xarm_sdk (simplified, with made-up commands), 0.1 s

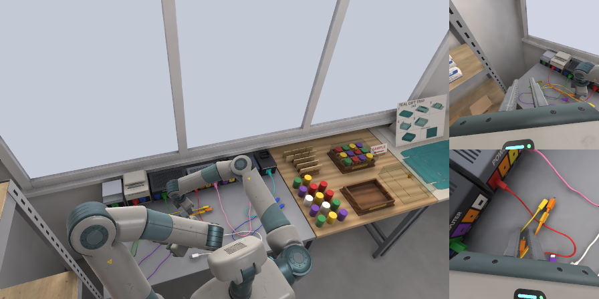R 646 -62 19, 7 -25 -97, -97 -26 0, 20. L 366 155 403, 64 51 -57, 62 -79 0, 30. Base. Camera -183 212 1348, 61 -35 -71, -47 -88 3
right.set_servo_cartesian([646.3, -62.3, 19.4, -179.9, -14.9, -74.8])
right.set_gripper_position(131)
left.set_servo_cartesian([365.9, 154.8, 403.0, 179.6, -54.9, 38.6])
left.set_gripper_position(198)
base.move(0.0, 0.0, 0.0)

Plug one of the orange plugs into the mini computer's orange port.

right.set_servo_cartesian([643.5, -51.4, 19.4, -179.9, -15.0, -74.8])
left.set_servo_cartesian([366.1, 155.1, 402.9, 179.6, -55.0, 38.6])
base.move(-0.1, 0.0, 0.0)
